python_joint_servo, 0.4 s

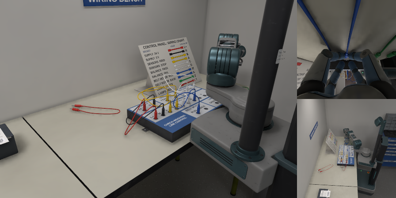R joints 6 44 77 40 47 113 108, 458 -272 845, -20 68 -71, -81 29 51, 22, tips 0 -20 157, 20 0 157, 0 21 158, -21 0 157. Torso joints 579. Base. Camera -371 663 1317, 79 -46 -41, -50 -86 0
arm.servo_j([0.108, 0.774, 1.340, 0.700, 0.818, 1.964, 1.880])
arm.gripper.move(0.022)
arm.move_thumb(0.000, -0.020, 0.157)
arm.move_index(0.020, 0.000, 0.157)
arm.move_middle(0.000, 0.021, 0.158)
arm.move_ring(-0.021, 0.000, 0.157)
torso.move(0.579)
base.move(0.000, 0.000, 0.000)

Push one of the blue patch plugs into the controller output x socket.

arm.servo_j([0.104, 0.779, 1.344, 0.696, 0.824, 1.961, 1.875])
arm.gripper.move(0.019)
arm.move_thumb(0.000, -0.021, 0.157)
arm.move_index(0.021, 0.000, 0.157)
arm.move_middle(0.000, 0.016, 0.158)
arm.move_ring(-0.016, 0.000, 0.157)
